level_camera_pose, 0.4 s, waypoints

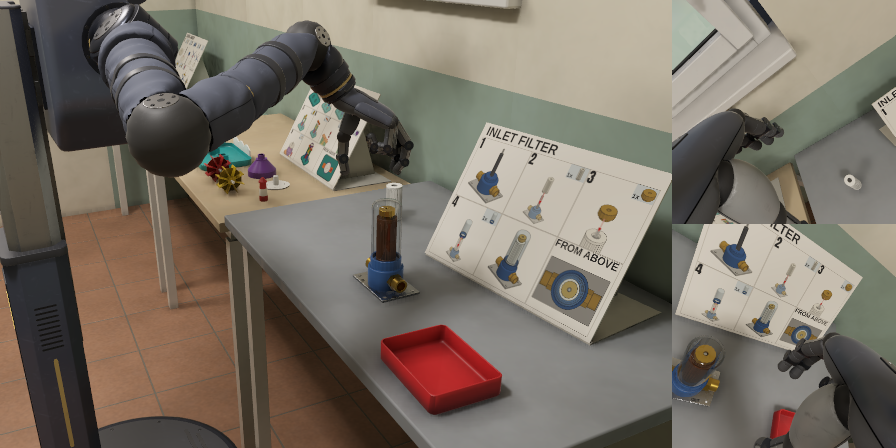R 54 324 1047, -1 100 0, 98 1 18, 70, tips 15 5 124, 24 89 125, 6 90 125, -10 40 66, -21 39 60. L 48 -1 1404, 0 100 0, -87 0 -49, 96, tips 15 12 123, 21 -106 124, 4 -106 125, -13 -107 122, -28 -104 102. Camera 595, 0 38 93, 100 1 0
R514581512499600500598501518070t500500500i500500500m500500500r500500500l500500500 L512500601500600500413500451096t500500500i500500500m500500500r500500500l500500500

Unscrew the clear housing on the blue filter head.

R523593537500600500598500481067t500501500i500499500m500498500
